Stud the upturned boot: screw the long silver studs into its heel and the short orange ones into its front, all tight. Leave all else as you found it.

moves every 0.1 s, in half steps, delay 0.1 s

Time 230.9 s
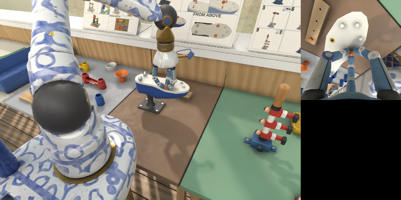C538 R506603404500600501456501410012t500487647i513508647m488508646e433507389

R500496500500458500500t500498499i501501499m499501499
R500498500500426500500t500498499i502501499m499501499
R500498500501400499500t500494500i504502500m496503500
R500498500501384499500i504502500m495502500e525466472
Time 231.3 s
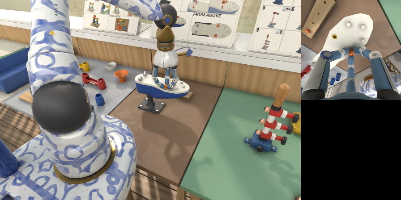C538 R506603404500600500495500400017t500484646i515509646m486509646e437501385

R501498499501382499500i503501500
R500500500501382499500i501500500m499500501
R500500500501384499500
R500498500500384500500
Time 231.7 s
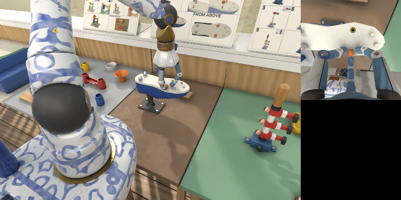C538 R506603404500600501573501432026t500480647i518510646m482510646e443495378

R500498500500384500500
R500498500501382499500e527482473
R500498500501384499500
R500500500501384499500
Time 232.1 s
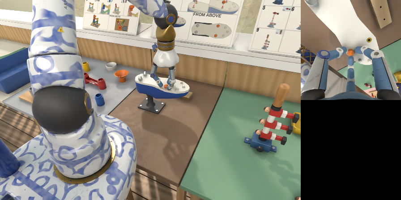C538 R506603404500600500599500512025t500480647i518510646m482510647e450490372

R501500499500382500500
R499500499500384500500
R499498501501384499500
R500500500501384499500e520492483
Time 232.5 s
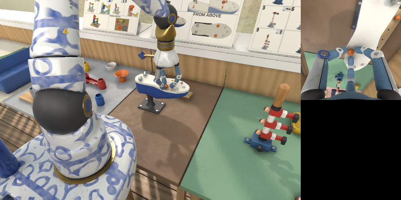C538 R505603404500600500554500584025t500480647i518510646m482510647e456487367

R501500499500382500500
R500500500499384499500
R500498500501384499500
R499500499500382500500
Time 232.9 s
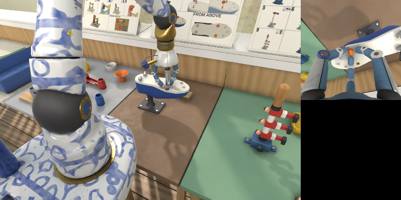C538 R506603404500600499480501598025t500480647i518510646m482510647e459486364

R500500500500384500500
R500500500501382499500
R500502500501388499500
R499502499499406499500e510500496
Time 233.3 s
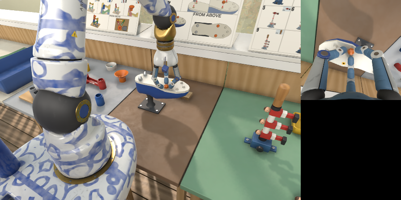C538 R505603404500600500407500538025t500480647i518510646m482510647e465485359

R500502500499428499500t500503500i498499500m503498500
R500502500500460500500t500506500i496498500m505497500
R501500499501484501500i496498500m505497500
R500500500500496500500t500506500i496498500m505497500
